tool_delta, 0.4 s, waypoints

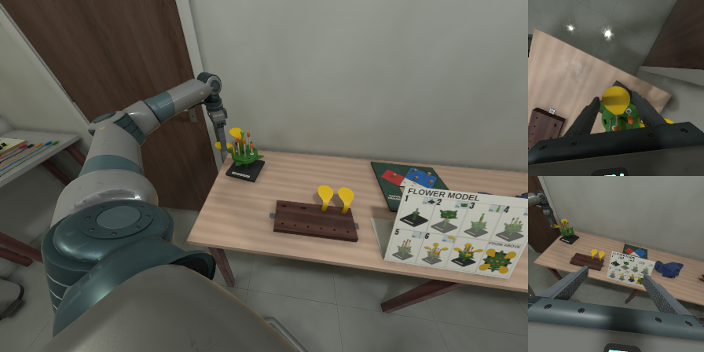R 467 35 -78, 4 62 78, 100 -2 -4, 128. L -200 467 700, 1 100 -1, -44 2 90, 76. Base. Head 39 44. Camera 1515, 0 70 72, 100 0 0

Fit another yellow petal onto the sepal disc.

R500500500500500500500 L500499455497498554500 B500500500
